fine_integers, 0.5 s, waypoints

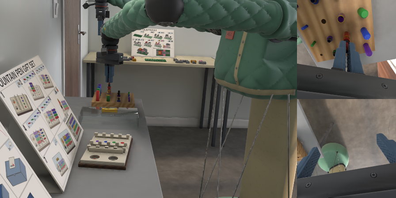R 551 -633 305, 0 0 -100, -34 -94 0, 110. L 621 -264 125, 0 0 -100, 67 -74 0, 5. Camera 1089 1123 422, -42 -87 -25, -91 42 5
55148,-63266,30472,-30929,5441,-19,11000,62126,-26418,12453,-29280,-11317,16,494

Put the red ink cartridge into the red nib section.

55070,-63250,30523,-30930,5441,-24,11000,62108,-26365,10794,-29308,-11312,5,0
